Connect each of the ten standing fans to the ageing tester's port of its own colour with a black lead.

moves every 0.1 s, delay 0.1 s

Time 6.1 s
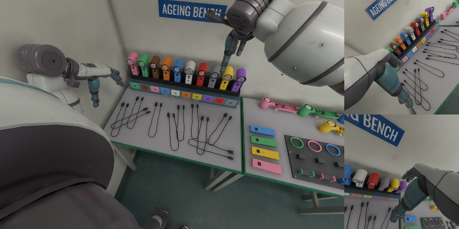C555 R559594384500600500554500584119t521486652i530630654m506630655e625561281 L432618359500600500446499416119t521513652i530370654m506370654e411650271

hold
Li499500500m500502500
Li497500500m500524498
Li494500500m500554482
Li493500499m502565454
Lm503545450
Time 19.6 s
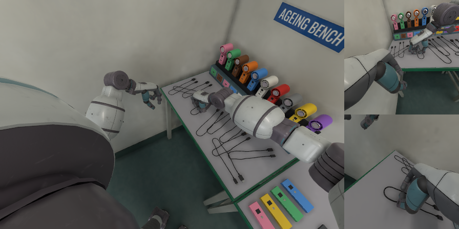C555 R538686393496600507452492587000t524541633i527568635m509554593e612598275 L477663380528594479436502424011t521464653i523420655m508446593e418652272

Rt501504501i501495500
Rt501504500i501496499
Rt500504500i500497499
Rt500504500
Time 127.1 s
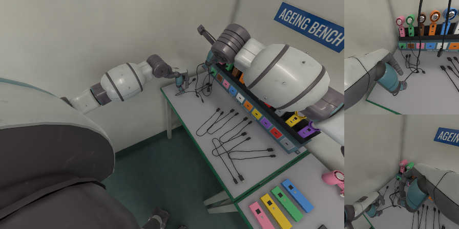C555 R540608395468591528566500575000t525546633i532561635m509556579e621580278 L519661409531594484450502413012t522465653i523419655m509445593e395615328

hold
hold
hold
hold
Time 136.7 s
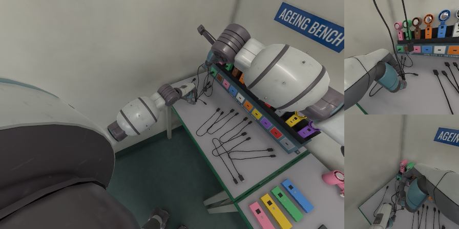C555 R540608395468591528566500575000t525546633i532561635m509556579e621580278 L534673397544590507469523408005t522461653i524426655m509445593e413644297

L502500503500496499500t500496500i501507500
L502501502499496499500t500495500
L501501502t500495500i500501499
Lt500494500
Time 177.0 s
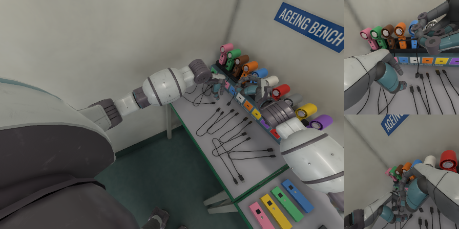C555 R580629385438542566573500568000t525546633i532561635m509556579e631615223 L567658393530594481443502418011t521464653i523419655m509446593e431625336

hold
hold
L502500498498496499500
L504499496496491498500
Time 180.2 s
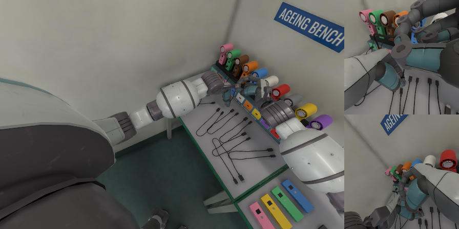C555 R580629385438542566573500568000t525546633i532561635m509556579e631615223 L580665386540589476468489406000t521456653i524430655m509446593e446635326

Lt501495499i501506498m500500498
Lt501488496i502511495m500501496
Lt502483494i503514494
R500501501501503499500t501507497i498494496m500499501 Lm500500496
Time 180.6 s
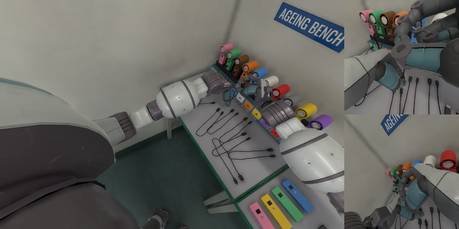C555 R580629385438542566573500568000t525546633i532561635m509556579e631615223 L580665386540589476468489406000t521454652i525431654m509446590e446635326

R499502503503509497500t499495501i496506500m500499506 Lt502486495i502515495m500500496
R498503504504514495500t499481503i493527503m500500507e463539499 Lm500500496
R498503504505517494500t500477505i493532504m500499510e456542500 L499500500m500500496
R500502505506518494500t500481504i495524502m500499509e452540502
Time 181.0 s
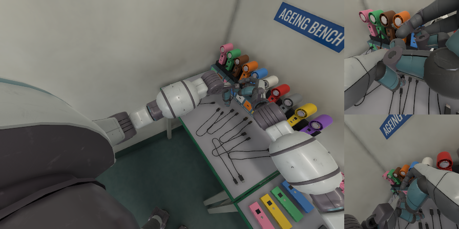C555 R580630387452542577583492556019t524530636i526584638m509555587e619627222 L580665386540589476468489406000t521454652i525432655m509446585e446635326

R499504505506518495500t500491500 Lm500500496
R499504505506518495500t500497499
R499504505506518494500 Lm500499497
R499503505506517494500e450526510
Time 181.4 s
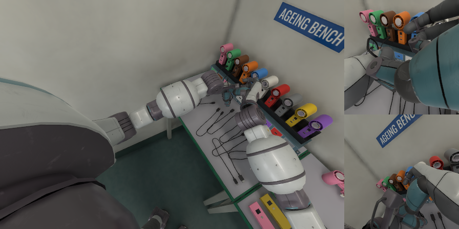C555 R581631390475538589592482534032t524522637i524594638m509554593e599641224 L580665386540589476468489406000t521455652i525432655m509446581e446635326

R499504506506517494500e452520512 L500500500
R500502501505514495500e463515507 Lm500499498
R499499492503509497500
R501496480
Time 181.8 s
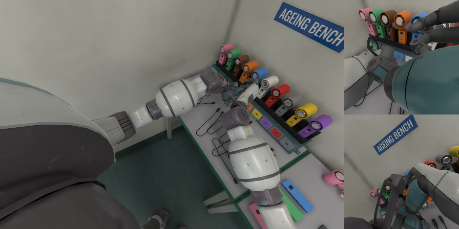C556 R582631389492534594595475517032t524522636i524595638m509554593e587646225 L580666386541588474467488406000t521455652i525432655m509444578e445635326

R504491468e505504474
R508493467499497499500e521497469 L500498500503502503500
R510503475495490498500e538487471 L498496501505507506500
R508513494491483497500e552475483 L496493503508514510500
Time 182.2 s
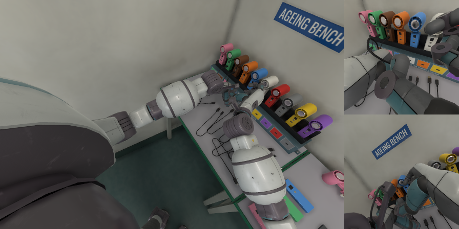C555 R584629377489537592594474522032t524522637i524595638m509554593e594645214 L579665386536590477464491407000t521455652i525432655m509444578e446634328

R504520513488478497500e560463502 L494490504511519513500
R501525526486475496500e563454518 L492489504513524515500
R500527531485473496500e560449529 L490488504514527517500
R499526532485473496500e551449536 L490486504515529518500
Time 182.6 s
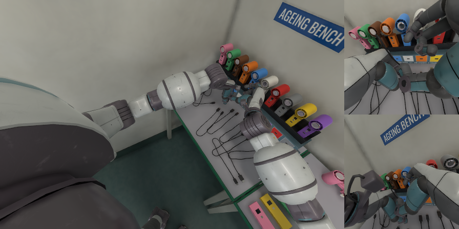C555 R583639385464553577580476555032t524522637i524595638m509554593e617630219 L575661387511598486438496422000t521455652i525432655m509444578e444624339

R499523533486474497500e542447542 L490485503516530519500
R498521530488476497500e536444546 L490486502516530519500
R499517527490480497500e532440547 L489487502516530519500
R500513521491485497500t500504497i501496497e525444542 L489488502515530519500
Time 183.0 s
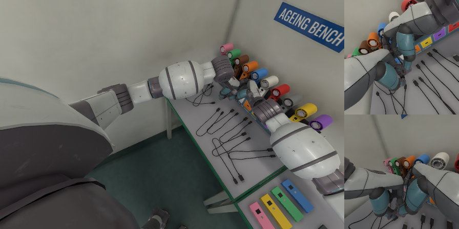C555 R581649396445565552557483581033t525520637i524595638m509554593e630609237 L569656390483598512413490452000t521454652i524430655m509444578e444612350

R502510516493490498500t499507496i501495497e516455534 L489487499515530518500
R504507512496494498500i501495498 L490485495516531518500
Rt494508497i500496499 L488485492516532518500
R509503507 L487485490516534517500t500494498
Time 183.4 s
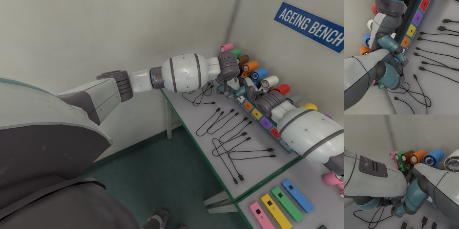C556 R579651398441569542547487587033t532518637i525589635m509554593e635598244 L564651394467585541406471483000t523446650i523423656m509444578e446602357

Ri500498500 L486487488516535517500
Rt498504499 L484488499517533518500t500490497i503519494
L484489502516532518500t501488496i503517494
Rt500499500 L484491503516531519500t502486495i503516494
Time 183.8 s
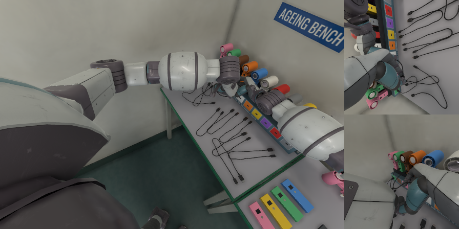C555 R581652400442570542548488587023t524527633i525587635m509554593e635597246 L558645393475564572416448517000t522451651i524429656m509444578e440593361

Rt500503499i500496499m500500499 L485489503516530519500
Rt500501500i500500501m500501500 L484490503516529519500
Rt500501500i500499500m500501500 L483489504516529519500t501489496i503519493
Rt500501500i500502500m500500501 L482490505516529519500e478474507
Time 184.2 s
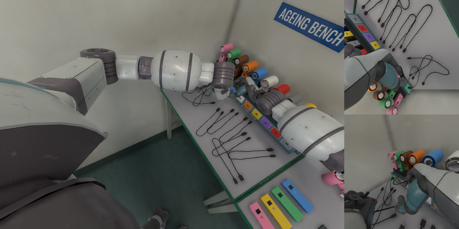C555 R581652400442570542548488587021t525529633i525585635m509555593e635597246 L553640395496541591445423532000t522451651i524428656m509444578e433585364

L482490506516529519500
Rt499501500 L484494509516529519500
L488500514515529519500
L496511523514527517500
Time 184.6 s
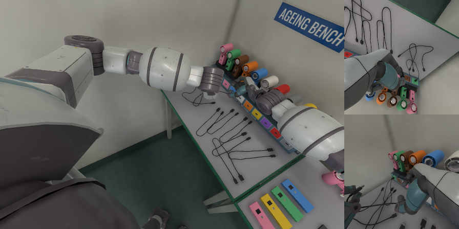C555 R581652400442570542548488587020t525530633i525587635m509554593e635597247 L548636399527522594480406528000t522451651i524428655m509444578e424575366

L507525532511522514500
L518537538508514509500
Rm500500499 L524543538
L527544537501502501500
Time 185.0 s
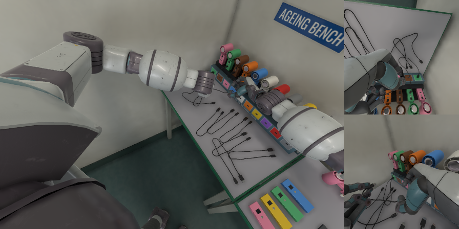C555 R581652400442570542548488587020t524530633i525587635m509554593e635597246 L554649413544516588499402518000t522451651i524428655m509444578e429577366

L526543538e536516500
L523541540e537515499
L520539542e536515498
L519534539e535514497
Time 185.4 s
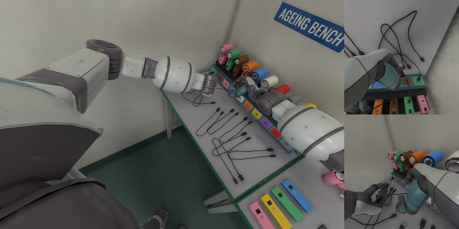C555 R581652400442570542548488587020t524530633i525587635m508555593e635597247 L564665429545516588499402518000t522451651i524429655m509444578e443584366

L519526533e534511497
L518517525e530507497
L514511517
L508508511
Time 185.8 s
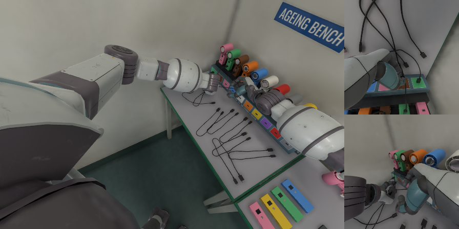C556 R580653400441569541547488587021t524530633i525587635m508556596e635596247 L571673438545516588499402519000t522451651i524429655m509444577e455587365

Rm500498496
hold
Rm500498495
Rm501498494
L498502504
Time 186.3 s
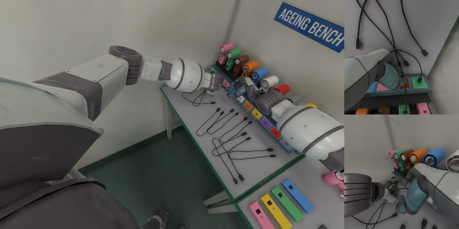C555 R580653400441569541547488587021t524530633i525587635m508555595e635596247 L573674439545517587499402520000t522451651i524429655m509445577e457587365

Rm501498494
hold
L497503505500498501500
L498503507499498501500
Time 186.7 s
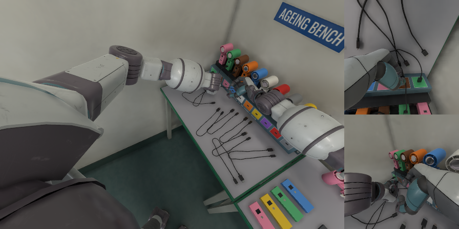C555 R580653400441569541547488587020t524530633i525587635m509555594e635596247 L573673439545518588499402520000t522451651i524429655m509445577e457587365

Rm500498495 L498502508499498501500
L498503507499498501500
L498503506
L499503506
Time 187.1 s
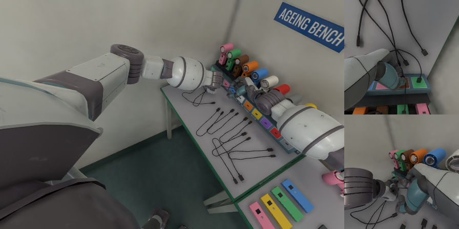C555 R580653400441569541547488588020t524530633i525587635m508555594e635596248 L573673440544520588500403523000t522452651i524429655m509445577e459586365

Rm501498494 L499503506
L499503505
L500503506
L500503506
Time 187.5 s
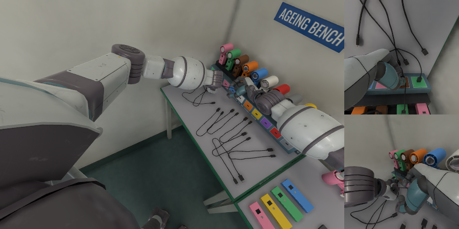C555 R580653400441569541547488588020t524530633i525587635m509555593e635596248 L574673441544520588500403523000t522452651i524429655m509445577e460586365

L500503506
L500503506
Rm501498496 L501503507
L501503507
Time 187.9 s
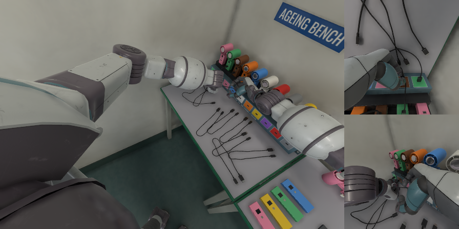C555 R580653400441569541547488588020t524530633i525587635m509555593e635596248 L575673441544521588500403523000t522451651i524429655m509445577e461586365

Rm500498496 L502502508
hold
hold
hold
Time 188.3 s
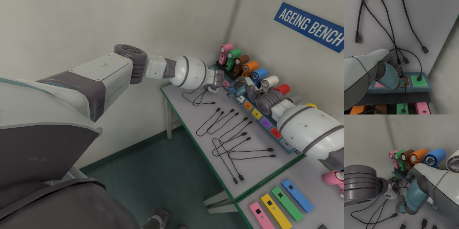C555 R580653400441569541547488588020t524530633i525587635m508554593e635596248 L576673442544521588500403523000t522453652i524430655m509445577e462586365

hold
hold
L499503505
Rm501499496
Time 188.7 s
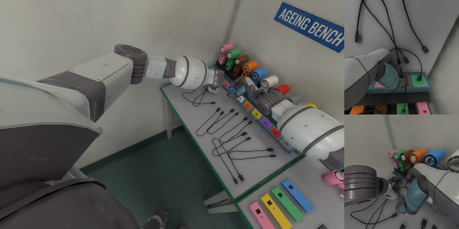C555 R581653400441569541547488588020t524530633i525587635m508554593e635596248 L576673442544520588500403523000t522453652i524430655m509445577e462586365

hold
hold
hold
hold
hold
hold
Rm500499496
hold
hold
hold
hold
hold
Rm500498496
hold
hold
hold
hold
hold
Rm501498495
hold
hold
hold
hold
hold
Rm500498496
hold
hold
hold
hold
hold
hold
hold
hold
Rm501498496
hold
hold
hold
hold
Rm500499495
hold
hold
hold
hold
Rm501498496
hold
hold
hold
Rm500498496
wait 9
Rm501499496
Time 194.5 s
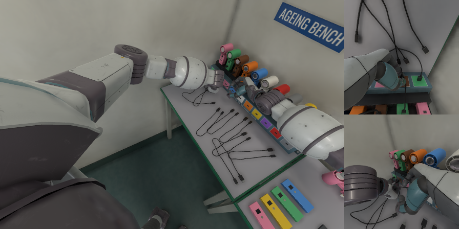C555 R580653400441569541547488588020t524530633i525587635m508555593e635596248 L576674442544520588500403523000t521453652i524431655m509445577e462586365

hold
hold
hold
hold
hold
Rm500498496
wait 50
Rm500498495
hold
hold
hold
hold
Rm501499496
hold
hold
hold
hold
hold
hold
hold
hold
hold
hold
hold
hold
hold
Rm500498496
hold
hold
hold
hold
hold
hold
hold
hold
hold
hold
hold
hold
hold
hold
hold
Rm501499496
hold
hold
hold
Rm500500499
Rt501497504i499504506m500499503
Rt501488514i499516516m499500521
Rt500472519i501531518m498523546
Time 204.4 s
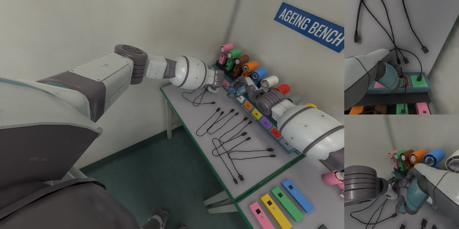C555 R581652400441569541547488587024t524528636i525590640m508555598e635596247 L576674442543520588500403523000t521453652i524431655m509445577e462586365

Rt500469515i503535510m497564552
Rt498472504i506520502m499562533
Rt497484498
Ri502503500m500520500
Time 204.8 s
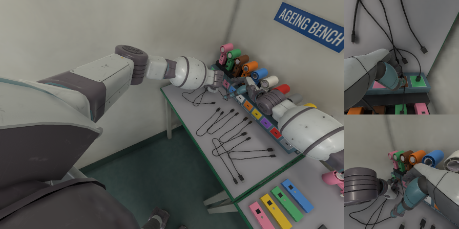C555 R581652400442570542548488587110t523490653i529623656m506618655e635596247 L575674443543520588500402522000t521453652i525431655m509444578e462586365

Rt499496499m500512500
hold
hold
hold
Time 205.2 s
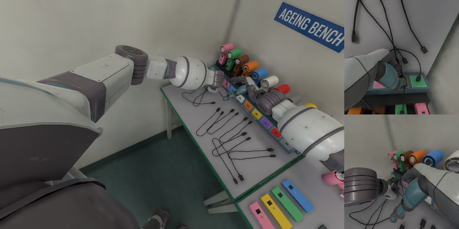C555 R581652400442570542548488587119t522486652i530630653m506630655e635596246 L575674443543520588500402522000t521453652i525431655m509444578e462586365

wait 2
Ri499500500m500489500
Ri496500500m500461491
Ri493500500m501436465
Ri494499500m502443448
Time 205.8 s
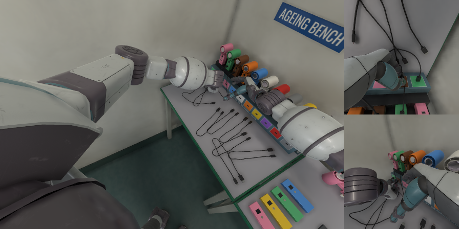C555 R581652400442570542548488587109t522486652i527630653m506599649e635596246 L575674443543520588500402522000t521453652i525431655m509444578e462586365

Ri496499500m502470456
hold
Rm501497491
Rm501499494
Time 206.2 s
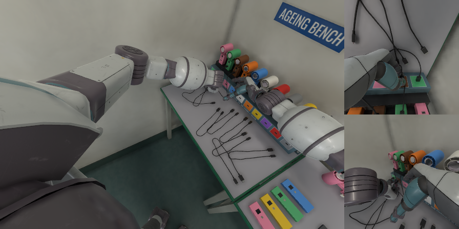C555 R581652400442570542548488587086t522486652i522629653m508555598e635596246 L575674443543520588500402522000t521453652i525431655m509444578e462586365

Rt500503501i500498501m500500496
Rt500506502i500495502 L499500499
Rt500509501i500492501 L498500499
Rt500510501i500490501 L497500498
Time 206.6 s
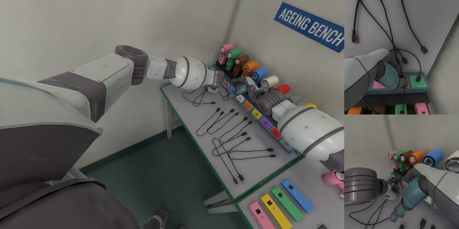C555 R581652400442570542548488587079t522490653i522625654m508554593e635596246 L575674443543520588500402522000t521453652i525431655m509444578e462586365

Rt500510500i500491500 L496500498
Rt500510500i500493499 L495500498
Rt500510500i500493499 L496500498
Rt500510499i500492499
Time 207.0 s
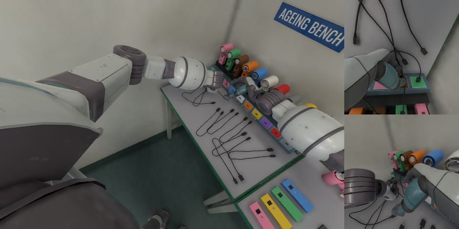C555 R581652400442570542548488587059t522504654i522612655m508554593e635596246 L573674442543520588500402522000t521453652i525431655m509444578e460586365

Rt500509495i500491495 L499501499
Rt501510489i501491490
Rt502510484i502491485
Ri502491486
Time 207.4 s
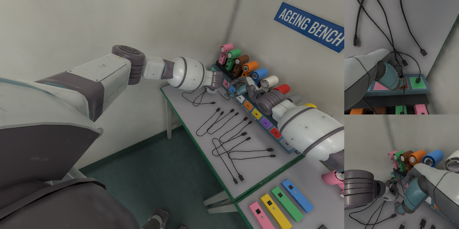C555 R581652400442570542548488587038t523518645i523598647m508554593e635596246 L573674442543520588500402522000t521453652i525431655m509444578e459586365

Rt501506491i502491491
Rt500507496i501496497
Rt500504497i501497499
Ri500498500
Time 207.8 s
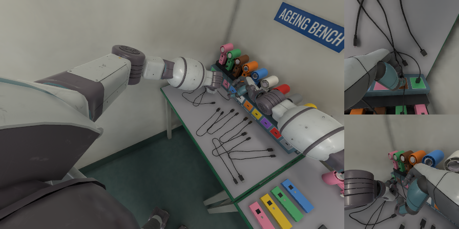C555 R581652400442570542548488587024t524527634i525589635m508554593e635596246 L573674442543520588500402522000t521453652i525431655m509444578e459586365

Ri500498500
Rt500502500
Rt500502500i500498499m500500499 L502499500498500501500
Rt500500501i500499500 L503497501497500502500
Rt500501500i500501500 L505496502496500503500
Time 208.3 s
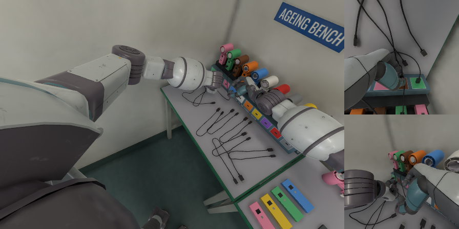C555 R581652400442570542548488587021t524529633i525586635m508554593e635596246 L573674442543521588500403523000t521453652i525431655m509444578e460585365

Ri500501500 L504498502
L504499502498500501500
L502501502
L503500502
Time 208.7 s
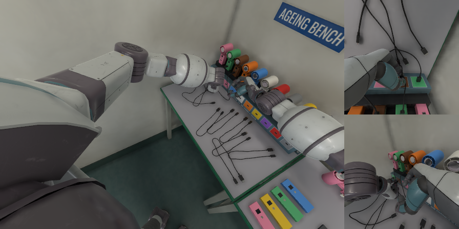C555 R581652400442570542548488587020t524530633i525587635m508554592e635596246 L575673442542525587503404527000t521453652i525431655m509444578e463584366

L503500501
L503500501
L504499501
L504499501
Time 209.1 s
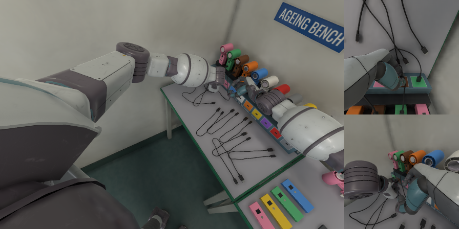C555 R581652400442570542548488587020t524530633i525587635m508554592e635596246 L576674443542526587503404527000t521453652i525431655m509444578e464584366

L504500501
L504500501
hold
hold
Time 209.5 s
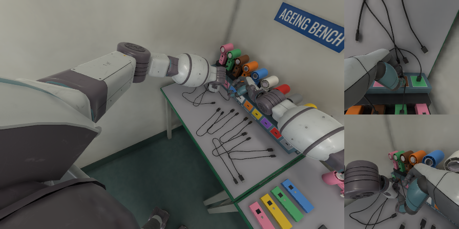C555 R581652400442570542548488587020t524530633i525587635m508554592e635596247 L576674443542526587503404527000t521453652i525431655m509444578e465584366

L504501501503500501500t503483495i503519493m500500501
L504501501504500502500t503477491i504526489
L504501501499500499500t503475490i504526488
L504500502494500497500t503475490i503526488
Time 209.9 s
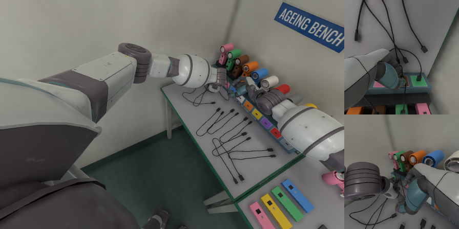C555 R581652400442570542548488587020t524530633i525587635m508554592e635596247 L576674443541524588504403524000t521454652i526432655m509444579e466585365

L504501502498500499500i503526488
L504502502505501502500
L505502502502501501500
L505500502495500497500
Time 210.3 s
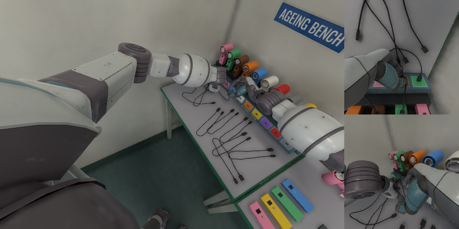C555 R581652400442570542548488587020t524530633i525587635m508554592e635597247 L577674443542524588504403524000t521454652i525432655m509444579e466585365

L505500502498500499500
L505501502505501502500
L506501501502501501500
L506500502495500497500
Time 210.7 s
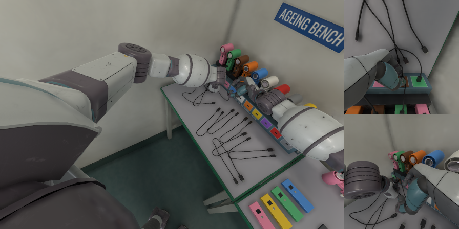C555 R581652400442570542548488587020t524530633i525587635m508554592e636597247 L577674443542524588504403524000t521454652i525432654m509444579e466585365

L506500503498500499500
L506501502505501503500
L506501501504501502500
L506500502499500499500
